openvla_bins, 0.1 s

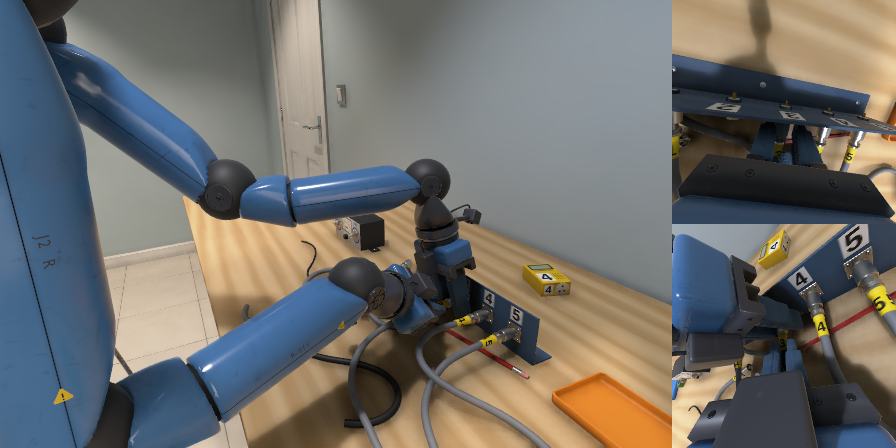R 164 140 680, 62 27 74, 37 73 -57, 11. L 206 140 697, 28 93 25, 38 13 -92, 25. Base. Camera 1262, -5 -94 -34

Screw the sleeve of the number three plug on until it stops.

128 128 128 128 128 128 24 126 126 132 128 128 128 64 128 128 128
